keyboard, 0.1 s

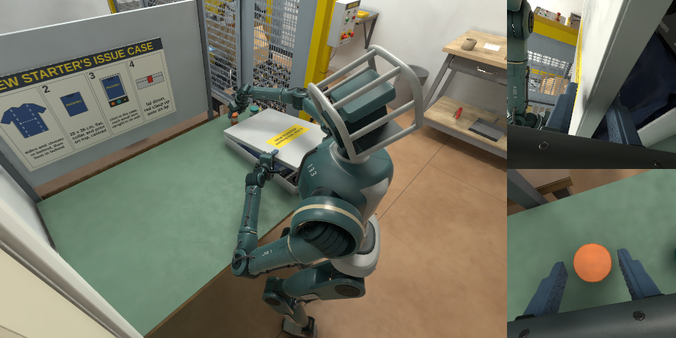R -92 844 1297, -30 89 36, 77 0 64, 59. L 111 772 865, 43 18 88, 4 97 -22, 33. Base. Camera 907, 1 70 71, 100 -2 0

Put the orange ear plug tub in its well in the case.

R> a1 f4 w1 L> x1
